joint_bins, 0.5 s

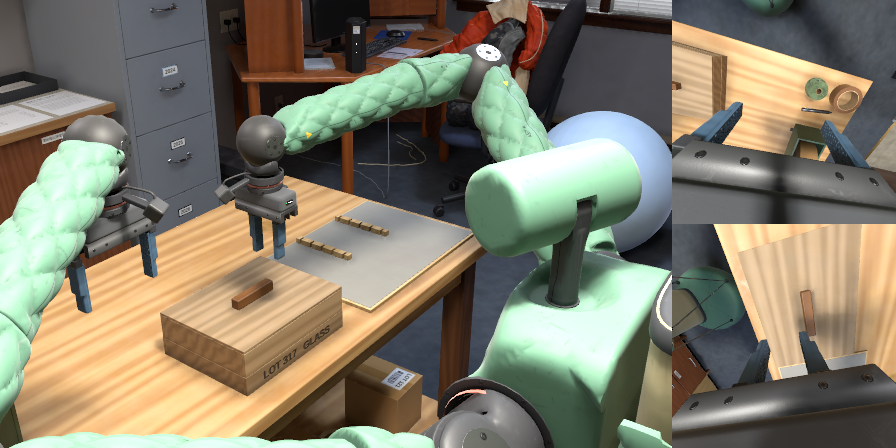R joints 126 37 -107 116 -63 84 -15, 633 -75 227, 0 -1 -100, 100 -3 0, 42. L joints 127 57 -97 116 118 -103 60, 610 278 326, 0 0 -100, 0 100 0, 110. Torso joints 492. Base. Camera -214 875 883, 53 -73 -43, -81 -58 -2

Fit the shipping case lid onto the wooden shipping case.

129 128 129 129 129 128 129 97 128 128 128 128 128 128 128 255 128 128 128 128
